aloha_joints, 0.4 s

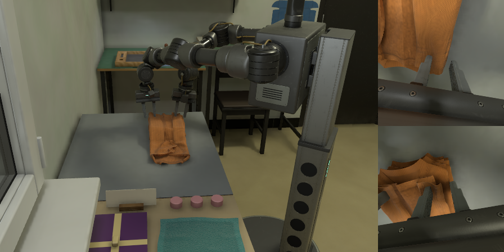R joints 87 4 -106 88 -68 -10 48, 523 -13 77, 13 9 -99, -81 -57 -15, 34. L joints 87 -12 -131 30 -65 37 85, 645 68 77, -7 -4 -100, 82 57 -8, 34. Torso joints 733. Base. Camera -252 1362 770, 42 -80 -43, -88 -48 3
[1.518, -0.206, -2.284, 0.522, -1.141, 0.647, 1.476, 0.31, 1.512, 0.073, -1.854, 1.538, -1.180, -0.166, 0.845, 0.31, 0.733, 0.000, 0.000, 0.000]

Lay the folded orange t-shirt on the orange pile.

[1.581, -0.177, -2.225, 0.584, -1.198, 0.622, 1.466, 0.30, 1.577, 0.085, -1.838, 1.605, -1.209, -0.124, 0.903, 0.31, 0.733, 0.000, 0.000, 0.000]
